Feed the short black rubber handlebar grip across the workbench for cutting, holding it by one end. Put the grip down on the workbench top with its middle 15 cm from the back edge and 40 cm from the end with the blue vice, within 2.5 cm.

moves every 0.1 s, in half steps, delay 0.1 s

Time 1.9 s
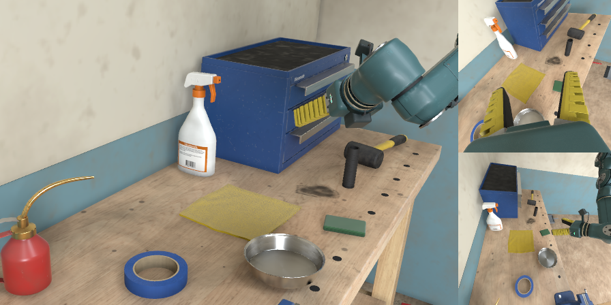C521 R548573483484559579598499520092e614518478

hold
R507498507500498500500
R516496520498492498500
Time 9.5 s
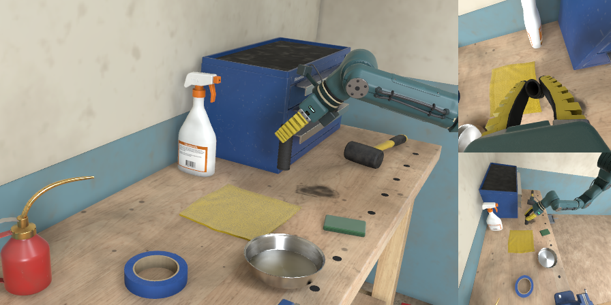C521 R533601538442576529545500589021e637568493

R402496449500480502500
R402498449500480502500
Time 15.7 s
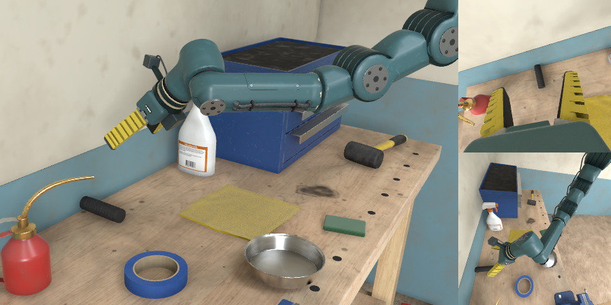C521 R454591497441572537554501584092e561552488

hold
R500500500
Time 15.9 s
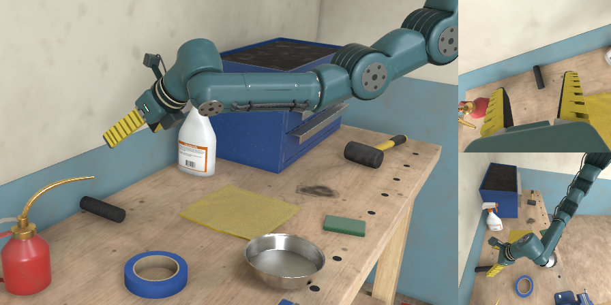C521 R454591497442572539556500583092e560551487

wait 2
R500506500e498506500
R500518500e498518500
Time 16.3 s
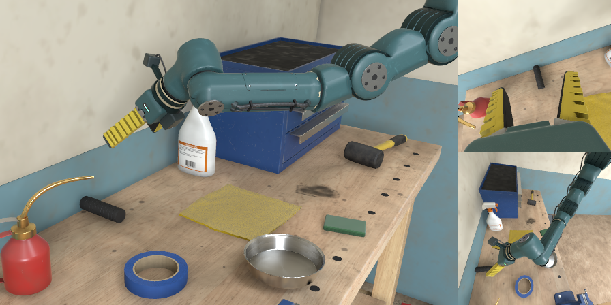C521 R454591497442572539556500583092e560551487

R500532500e498530500
R500542500e498538500
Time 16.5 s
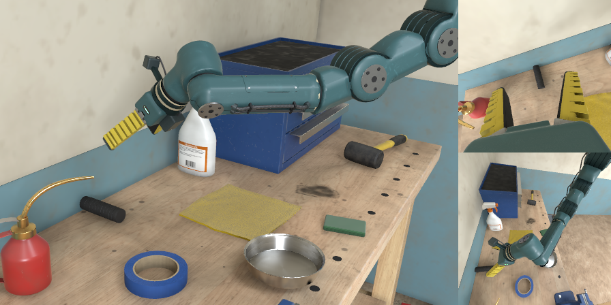C521 R454592497442572539556500583092e560553487

R500550500e500542500
R500548500e500542500
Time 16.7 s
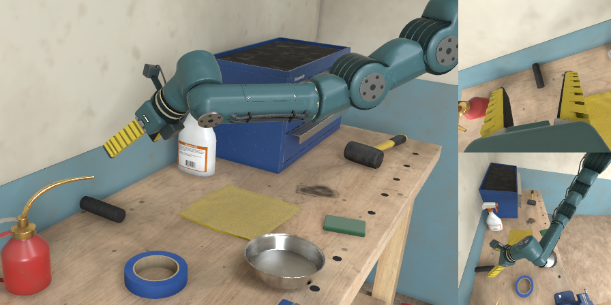C521 R454597497442572539556500583092e560557487

R500544500e500542500
R500542500e500542500
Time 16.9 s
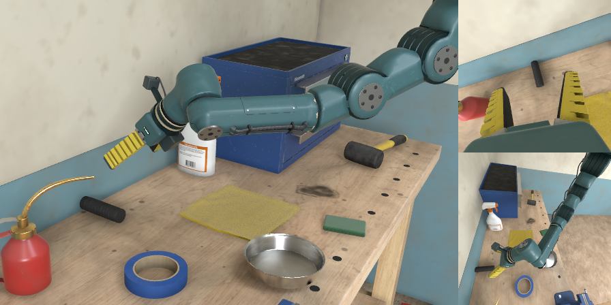C521 R454602497442572539556500583092e560561487

R502540500e500542500
R500538500e500540500
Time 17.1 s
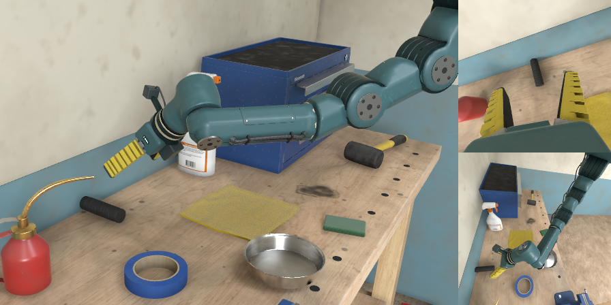C521 R454607497442572539556500583092e560566487

R500540500e498540500
R500538500e498540500
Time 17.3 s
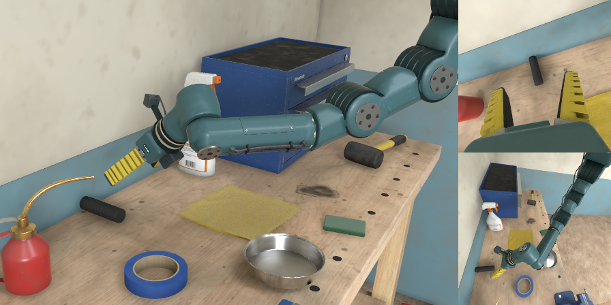C521 R454611497442572539556500583092e560570487

R500540500e498540500
R500540500e498540500
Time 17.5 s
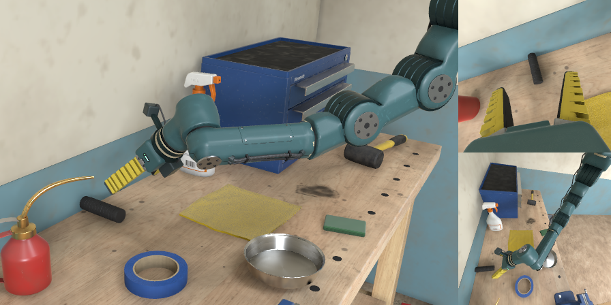C521 R454616497442572539556500583092e560575487

R500540500e500540500
R500538500e500540500
